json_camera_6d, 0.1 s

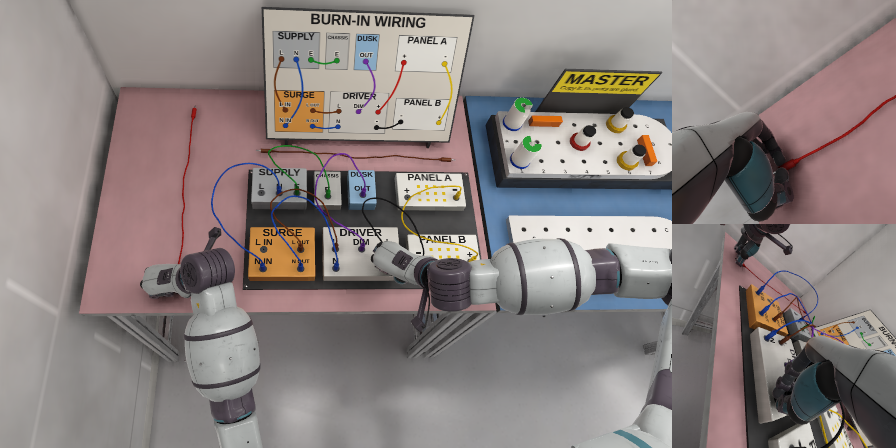R 131 103 1218, 7 17 98, -79 -59 16, 0, tips 20 48 152, 33 60 154, 9 68 154. L -391 161 1227, -8 42 90, 100 4 7, 0, tips 24 -45 132, 27 -70 134, 9 -54 86. Base. Camera 1201, 7 -41 -91
{"right": {"position": [0.131, 0.103, 1.218], "rotation": [-0.611, 0.786, -0.097, -0.789, -0.594, 0.156], "gripper": 0.000, "thumb": [0.020, 0.048, 0.152], "index": [0.033, 0.060, 0.154], "middle": [0.009, 0.068, 0.154]}, "left": {"position": [-0.391, 0.161, 1.227], "rotation": [0.011, -0.907, 0.420, 0.997, 0.043, 0.068], "gripper": 0.000, "thumb": [0.024, -0.045, 0.132], "index": [0.027, -0.070, 0.134], "middle": [0.009, -0.054, 0.086]}, "base": [0.000, 0.000, 0.000]}

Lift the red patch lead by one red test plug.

{"right": {"position": [0.133, 0.105, 1.227], "rotation": [-0.611, 0.786, -0.096, -0.788, -0.593, 0.166], "gripper": 0.000, "thumb": [0.024, 0.064, 0.146], "index": [0.031, 0.056, 0.151], "middle": [0.008, 0.060, 0.150]}, "left": {"position": [-0.391, 0.160, 1.228], "rotation": [0.011, -0.907, 0.421, 0.997, 0.044, 0.067], "gripper": 0.000, "thumb": [0.026, -0.055, 0.127], "index": [0.029, -0.059, 0.129], "middle": [0.009, -0.054, 0.082]}, "base": [0.000, 0.000, 0.000]}
